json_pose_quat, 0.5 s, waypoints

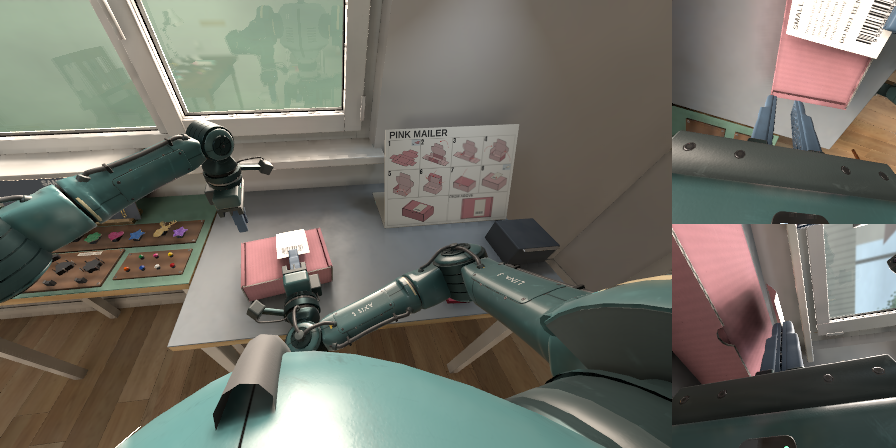R 462 -12 114, 100 -1 -8, 8 1 100, 0. L 558 93 156, 0 0 -100, -100 2 0, 19. Base. Head -15 45. Camera 108 -20 558, 68 -18 -71, -26 -97 0
{"right": {"position": [0.462, -0.012, 0.114], "rotation": [0.486, 0.519, 0.520, 0.473], "gripper": 0.000}, "left": {"position": [0.558, 0.093, 0.156], "rotation": [0.002, -0.702, 0.712, 0.000], "gripper": 0.019}, "base": [0.000, 0.000, 0.000], "head": [-0.261, 0.783]}

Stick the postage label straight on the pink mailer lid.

{"right": {"position": [0.454, -0.008, 0.085], "rotation": [0.484, 0.517, 0.523, 0.475]}, "left": {"position": [0.545, 0.018, 0.133], "rotation": [0.011, -0.709, 0.705, -0.008]}}
